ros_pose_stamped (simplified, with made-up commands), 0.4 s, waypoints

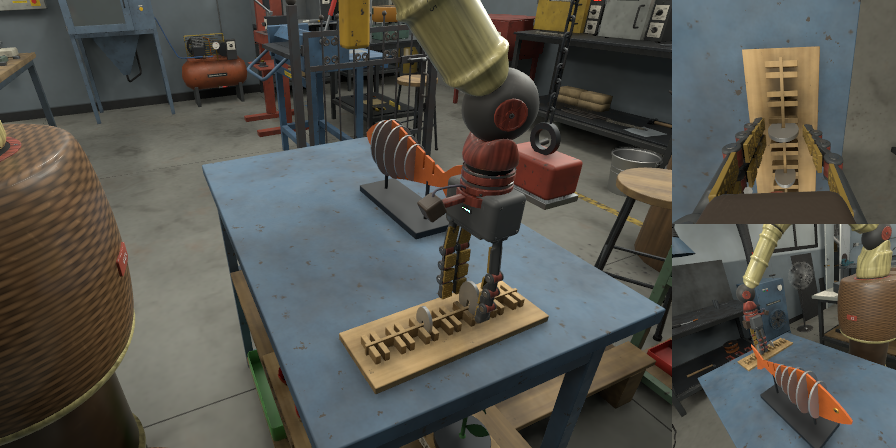R 687 -197 54, -1 1 -100, 15 -99 -1, 54. Base. Camera 375 -613 459, 23 84 -50, 96 -29 -3
pose: {position: {x: 0.6868, y: -0.1975, z: 0.0537}, orientation: {x: -0.997, y: -0.074, z: 0.002, w: 0.004}}
gripper: {position: 0.0536}
base: {forward: 0.0000, left: 0.0000, turn_left: 0.000}

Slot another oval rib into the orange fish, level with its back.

pose: {position: {x: 0.6871, y: -0.1975, z: 0.0535}, orientation: {x: -0.997, y: -0.074, z: 0.003, w: 0.004}}
gripper: {position: 0.0276}
base: {forward: 0.0004, left: -0.0004, turn_left: 0.000}
